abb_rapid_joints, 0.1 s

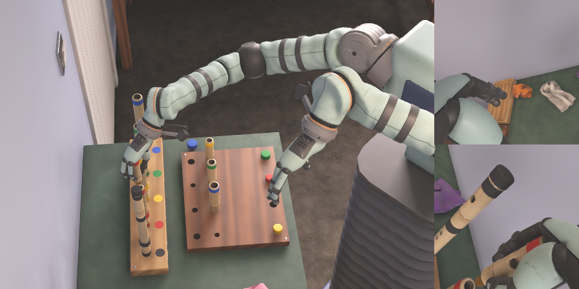R joints 23 60 -6 76 77 -67 20, 530 -525 246, 8 -1 -100, 99 -6 8, 15, tips 12 25 104, 21 51 105, 5 52 105. L joints 122 23 -75 63 119 -107 100, 504 -79 596, 0 0 -100, -100 0 0, 81, tips 13 10 103, 18 -89 104, 3 -90 105. Torso joints 409. Base. Camera 1174 382 1668, -46 -45 -77, -69 73 -1
T_ROB_R: MoveAbsJ [22.8,60.4,-6.2,76.1,77.3,-67.0,19.5], vmax, fine, tool0;
T_ROB_R: g_MoveTo 14.6;
T_ROB_R: Set_thumb [12.2,24.5,104.5];
T_ROB_R: Set_index [20.8,51.1,105.4];
T_ROB_R: Set_middle [5.4,52.4,105.0];
T_ROB_L: MoveAbsJ [121.9,23.3,-74.7,62.9,119.1,-107.4,100.5], vmax, fine, tool0;
T_ROB_L: g_MoveTo 80.6;
T_ROB_L: Set_thumb [12.7,10.3,103.3];
T_ROB_L: Set_index [17.8,-89.0,104.3];
T_ROB_L: Set_middle [3.4,-89.5,105.2];
Set_torso [409.1];
Set_base [0.0,0.0,0.0];

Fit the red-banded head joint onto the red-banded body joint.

T_ROB_R: MoveAbsJ [22.6,60.0,-6.4,75.9,76.7,-66.3,19.2], vmax, fine, tool0;
T_ROB_R: g_MoveTo 0.5;
T_ROB_R: Set_thumb [13.9,40.2,99.5];
T_ROB_R: Set_index [18.9,42.7,102.4];
T_ROB_R: Set_middle [5.1,45.3,101.9];
T_ROB_L: MoveAbsJ [121.9,23.2,-74.7,62.8,119.0,-107.4,100.4], vmax, fine, tool0;
Set_base [0.1,-0.1,0.0];
